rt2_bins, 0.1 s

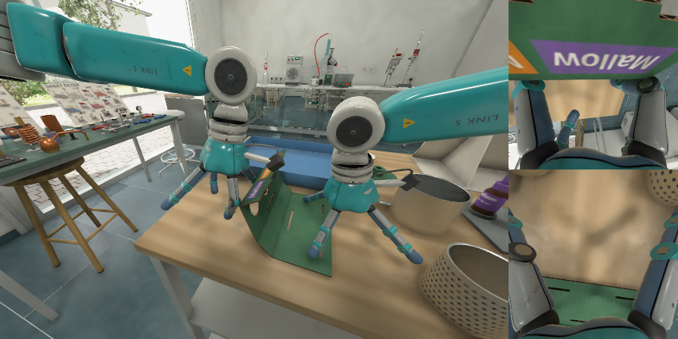R 438 -108 12, 0 -21 -98, -73 67 -14, 126, tips 0 -105 99, 104 0 100, 0 103 102, -104 0 100. L 398 142 69, -13 14 -98, -75 -66 1, 66, tips 0 40 120, 95 0 109, 0 -40 120, -94 0 110. Base. Head 13 30. Camera 164 21 288, 84 20 -50, 23 -97 0

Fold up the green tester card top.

0 128 128 128 128 128 128 0 128 128 128 128 128 128 128 128 128 128 128 128 129 136 128 128 128 128 121 128 128 128 128 128 128 128 128 128 128 128 128 128 128 128 128 128
